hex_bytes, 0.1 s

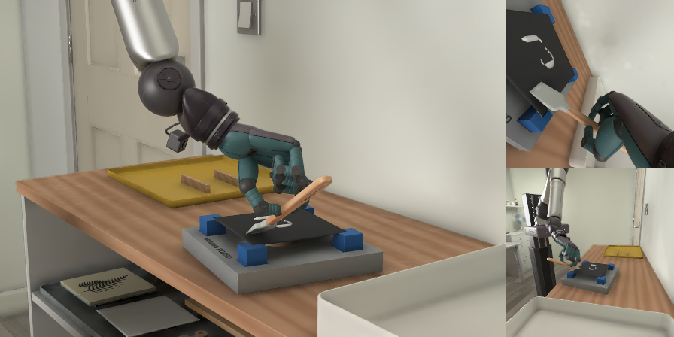R 48 307 1075, 32 81 -48, 90 -9 43, 4, tips 17 33 106, 19 59 109, 6 45 63, -10 43 56, -22 42 51. Base. Camera 419, 0 22 98, 100 0 0

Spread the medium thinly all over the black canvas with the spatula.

7BB846837800800800FFF811800801800800800800800800800800800800800800800800800
